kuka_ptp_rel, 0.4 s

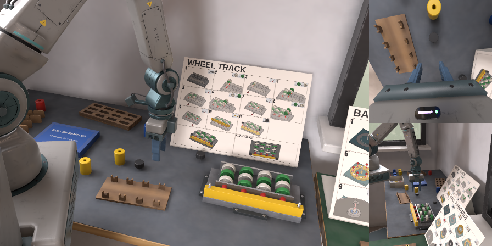R joints 53 40 -5 125 12 15 -133, 277 -338 86, 0 0 -100, 91 -42 1, 43. Torso joints 598. Base. Camera -526 -219 648, 85 -20 -50, -19 -98 7

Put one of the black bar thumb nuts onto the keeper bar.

PTP_REL {A1 -7.53, A2 1.36, A3 0.89, A4 2.58, A5 1.66, A6 -4.26, A7 6.47}
GRIP(46.3)
